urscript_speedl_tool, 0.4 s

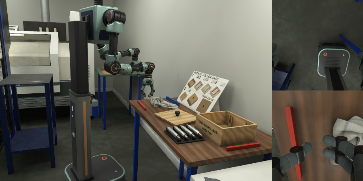R 104 448 1624, 0 100 0, 96 1 28, 16, tips 0 -17 143, 12 16 144, -12 16 144. L -6 365 2099, 0 100 0, 56 0 -83, 126, tips 0 75 145, 12 -74 147, -12 -74 147. Base. Camera 525, 1 24 97, 100 -3 0

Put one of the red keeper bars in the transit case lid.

speedl(in_tool([-0.033, -0.052, 0.002, -0.03, 0.00, 0.05]), a=5) # right
rq_move(194) # right
set_thumb([0.000, 0.000, 0.000]) # right
set_index([0.000, 0.008, 0.000]) # right
set_middle([0.000, 0.008, 0.000]) # right
speedl(in_tool([0.001, -0.001, 0.001, 0.00, 0.00, 0.00]), a=5) # left
rq_move(0) # left
set_thumb([0.000, 0.000, 0.000]) # left
set_index([0.000, 0.000, 0.000]) # left
set_middle([0.000, 0.000, 0.000]) # left
set_base([0.000, 0.000, 0.000])
